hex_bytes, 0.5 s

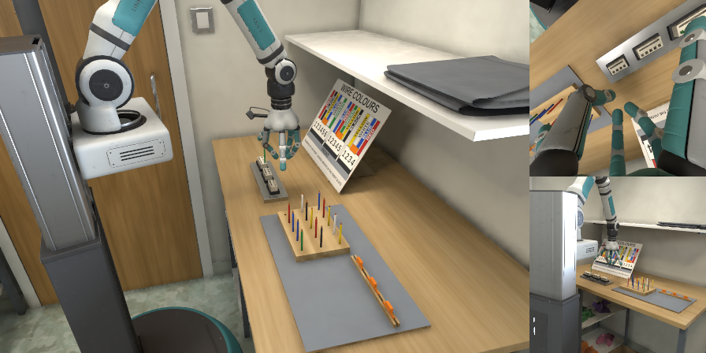R 34 478 1020, 0 100 1, 96 0 29, 22, tips 0 -19 146, 113 -37 129, 11 15 147, -11 15 147, -112 -37 129. Base. Camera 630, -2 48 88, 100 4 0

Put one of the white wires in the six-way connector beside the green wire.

2758538BC7FC80A919DCB800800800800800800800800800800800800800800800800800800
